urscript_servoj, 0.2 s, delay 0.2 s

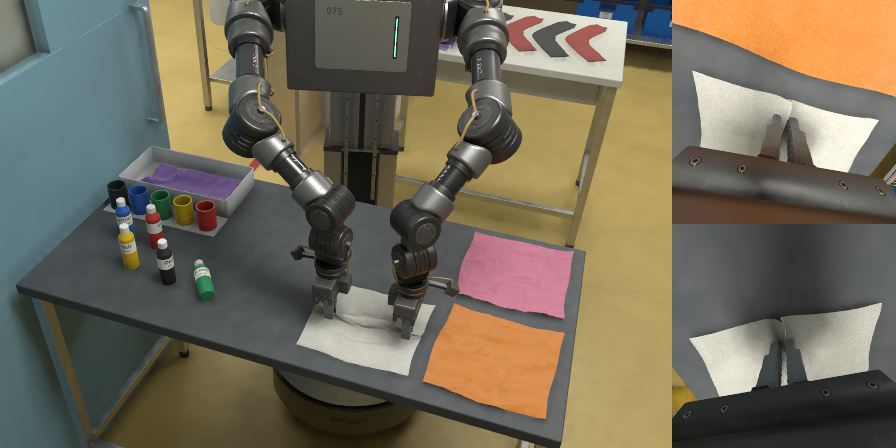R joints 74 -4 -117 59 -60 -1 80, 530 -32 13, 0 0 -100, -97 24 0, 8. L joints 78 5 -127 60 -51 7 48, 574 141 13, 0 0 -100, 97 -24 0, 10. Torso joints 869. Base. Camera 1684 65 1142, -79 -6 -61, -9 100 1
servoj([1.2869, -0.0714, -2.0418, 1.0242, -1.0444, -0.0186, 1.3986]) # right
rq_move(236) # right
servoj([1.3668, 0.0928, -2.2174, 1.0549, -0.8902, 0.1188, 0.8312]) # left
rq_move(233) # left
set_torso([0.869])
set_base([0.000, 0.000, 0.0000])

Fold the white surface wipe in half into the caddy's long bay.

servoj([1.2826, -0.0763, -2.0460, 1.0050, -1.0411, -0.0098, 1.3884]) # right
rq_move(255) # right
servoj([1.3612, 0.0870, -2.2208, 1.0361, -0.8901, 0.1314, 0.8225]) # left
rq_move(244) # left
set_base([0.000, 0.000, -0.0002])
